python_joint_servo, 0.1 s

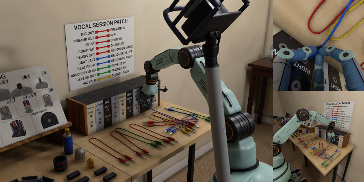R joints 14 31 74 5 57 -119, 585 -140 54, 12 0 -99, -22 98 -3, 5, tips 0 -13 144, 7 6 144, -7 6 144. Torso joints 131. Base. Camera -597 1187 782, 65 -68 -33, -72 -69 0
arm.servo_j([0.247, 0.546, 1.293, 0.090, 0.988, -2.078])
arm.gripper.move(0.005)
arm.move_thumb(0.000, -0.013, 0.144)
arm.move_index(0.007, 0.006, 0.144)
arm.move_middle(-0.007, 0.006, 0.144)
torso.move(0.131)
base.move(0.000, 0.000, 0.000)

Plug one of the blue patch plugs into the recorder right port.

arm.servo_j([0.255, 0.495, 1.402, 0.143, 0.820, -2.128])
arm.gripper.move(0.015)
arm.move_thumb(0.001, 0.010, 0.129)
arm.move_index(-0.008, -0.013, 0.129)
arm.move_middle(0.005, -0.013, 0.130)
